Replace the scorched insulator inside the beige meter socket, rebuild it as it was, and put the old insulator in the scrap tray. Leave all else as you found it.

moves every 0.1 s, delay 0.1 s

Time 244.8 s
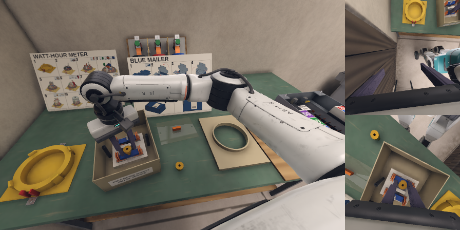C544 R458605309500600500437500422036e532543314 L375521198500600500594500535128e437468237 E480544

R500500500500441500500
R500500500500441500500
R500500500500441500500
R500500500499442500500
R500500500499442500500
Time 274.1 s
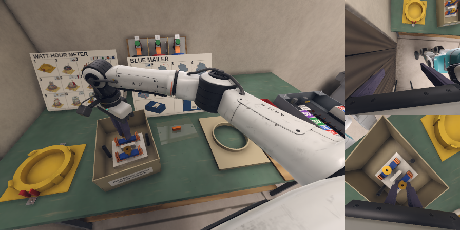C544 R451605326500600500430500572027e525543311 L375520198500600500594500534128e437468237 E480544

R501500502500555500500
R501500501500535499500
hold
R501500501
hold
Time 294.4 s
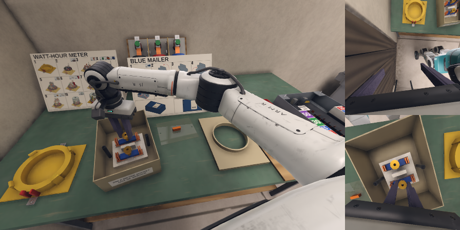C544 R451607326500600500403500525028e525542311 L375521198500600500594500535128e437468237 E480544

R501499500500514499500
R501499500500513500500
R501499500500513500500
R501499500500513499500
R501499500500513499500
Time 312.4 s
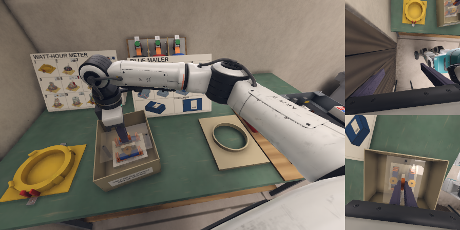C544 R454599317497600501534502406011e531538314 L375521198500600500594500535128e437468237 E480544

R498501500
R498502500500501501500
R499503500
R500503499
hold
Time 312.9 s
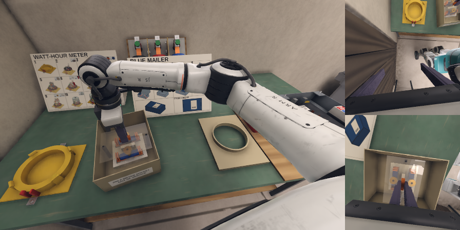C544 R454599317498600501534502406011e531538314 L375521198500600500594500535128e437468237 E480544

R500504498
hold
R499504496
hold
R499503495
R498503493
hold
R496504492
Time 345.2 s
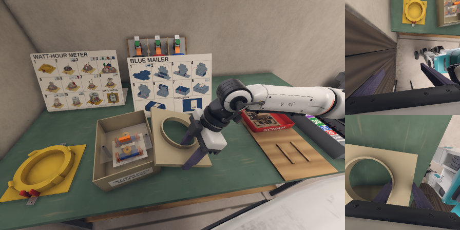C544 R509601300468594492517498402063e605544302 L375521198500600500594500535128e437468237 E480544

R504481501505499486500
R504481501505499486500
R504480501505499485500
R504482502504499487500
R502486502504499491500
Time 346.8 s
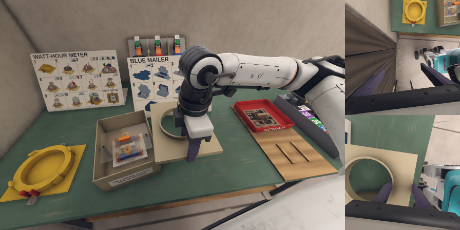C544 R511590300500600499518499402063e584536314 L375521198500600500594500535128e437468237 E480544

hold
R497493500
R492487499503499500500
R481485498503498500500e479490507
R469486496502497501500e467488508
R459490495502495501500e456489508
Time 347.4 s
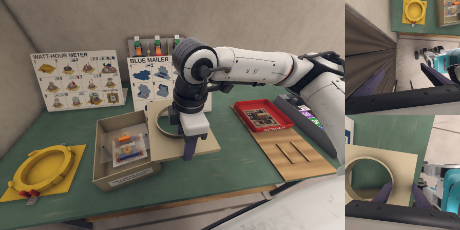C544 R505586299501600500520500402063e574532317 L375521198500600500594500535128e437468237 E480544

R453494494502495501500e451492506
R451498494502495501500e450495503
R452501494502495501500e453498500
R453505494503495501500e455500497
R454509494503496502500e457502494
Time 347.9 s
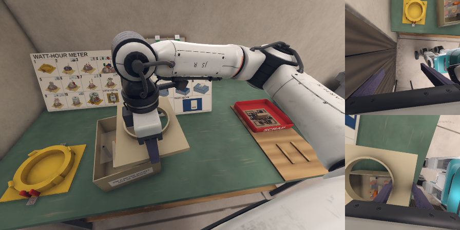C544 R480585296501600499529499404063e547531318 L375521198500600500594500535128e437468237 E480544

R460514495502496502500e464505493
R468518496502497502500e474508494
R482517499e485506496
R494511500e496505499
R500505501e503503501
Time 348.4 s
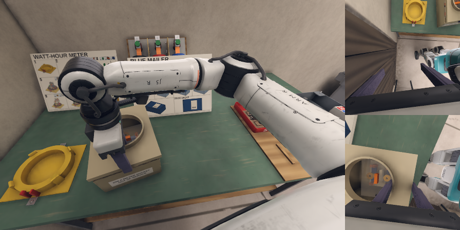C544 R464594293501600500535499406063e535535315 L375521198500600500594500535128e437468237 E480544

R501500501502500501500e503500501
Re500499500
hold
R499499500
R499501501
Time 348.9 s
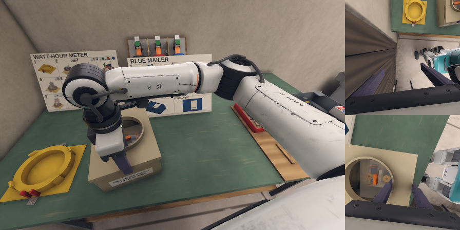C544 R464595293500600500535500406063e535536315 L375521198500600500594500534128e437468237 E480544

R500504501
R500506501
R500507500
R500508500
R500507501
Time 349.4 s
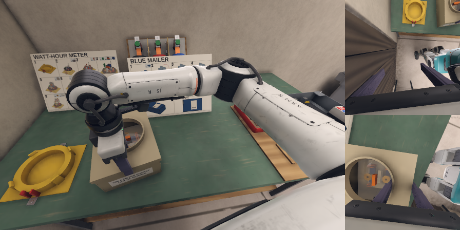C544 R464599293500600500535500406063e535538315 L375521198500600500594500535128e437468237 E480544

R500503501
hold
hold
R500498500
hold
hold
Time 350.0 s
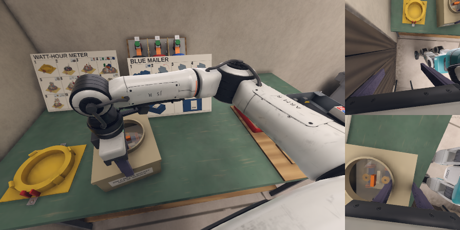C544 R464600293500600500535500406063e535538315 L375521198500600500594500535128e437468237 E480544

hold
R500500501500500500513
hold
hold
R500500500
hold
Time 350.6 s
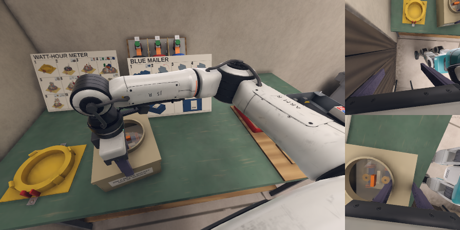C544 R464600294500600499535499406076e535538315 L375521198500600500594500535128e437468237 E480544

hold
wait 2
R500496500
R500487500
R500478500
R501469500
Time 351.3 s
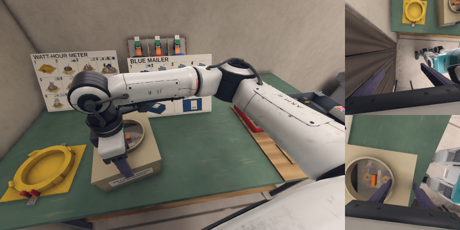C544 R464596294500600500535500406076e535535315 L375521198500600500594500535128e437468237 E480544

R507465504
R520469512e520479504
R533475519e535477506
R540480523e544483506
R543485525
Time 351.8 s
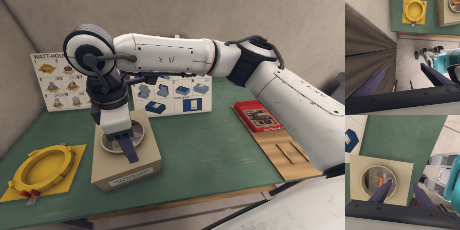C544 R474580300500600500535500406076e549525318 L375521198500600500594500535128e437468237 E480544

R545490526e548489500
R545495527e549490497
R544499526
R539505523
R527511516
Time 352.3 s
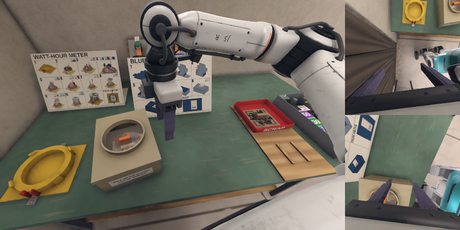C544 R498576314500600500535500406076e574524316 L375521198500600500594500535128e437468237 E480544

R514512509
R505508503
hold
R500500500
hold
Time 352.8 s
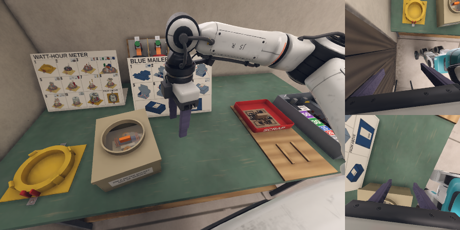C544 R504580317500600500535500406076e578526316 L375521198500600500594500535128e437468237 E480544

hold
hold
R500499500
hold
hold
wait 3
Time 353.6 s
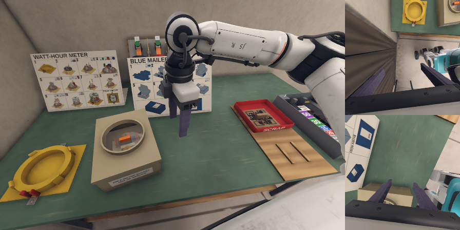C544 R504580317500600500535500406076e578525316 L375521198500600500594500535128e437468237 E480544

hold
hold
hold
hold
hold
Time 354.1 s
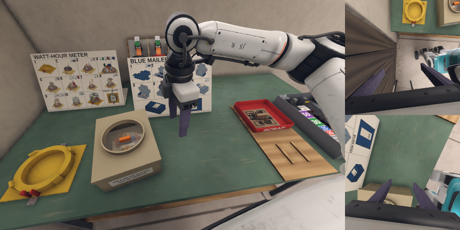C544 R504580317500600500535500406076e578525316 L375521198500600500594500534128e437468237 E480544

done
